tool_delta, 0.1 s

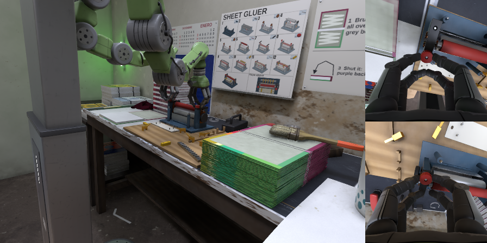R 95 187 1109, 9 99 13, -82 0 57, 21, tips 18 -19 146, 18 19 146, -18 13 146, -18 -12 146. L -71 189 1251, 0 100 0, 82 0 -57, 17, tips 19 17 146, 18 -16 146, -18 -5 142, -18 6 142. Base. Camera 1185, 1 25 97, 100 -5 0

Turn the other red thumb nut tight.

R500498500503500519481t500523489i500469484m500473485r500527485 L500497500500500519485t500475488i500533482m500521488r500480488 B500500500
